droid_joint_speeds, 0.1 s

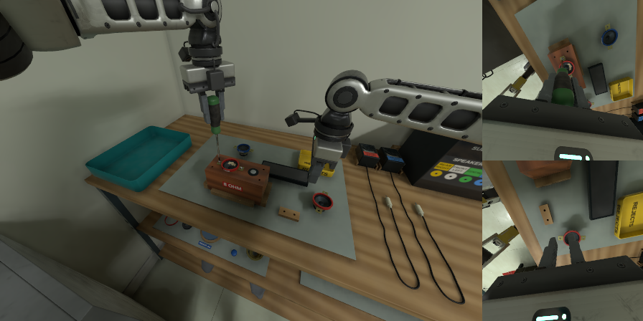R joints 95 47 -89 108 94 -94 -8, 425 -185 995, 0 -1 -100, 94 -35 1, 22. L joints 119 13 -111 63 -59 91 78, 525 76 1109, 0 -1 -100, 54 -84 1, 29. Torso joints 411. Base. Head 0 40. Camera 125 1 1294, 77 1 -64, 1 -100 0

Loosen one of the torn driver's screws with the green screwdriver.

[0.00, 0.00, 0.00, 0.00, 0.00, 0.00, 0.00, 0.80, -0.15, -0.01, 0.28, -0.08, -0.23, 0.20, -2.12, 1.00, 0.000, 0.000, 0.000, 0.00, 0.00, 0.00]
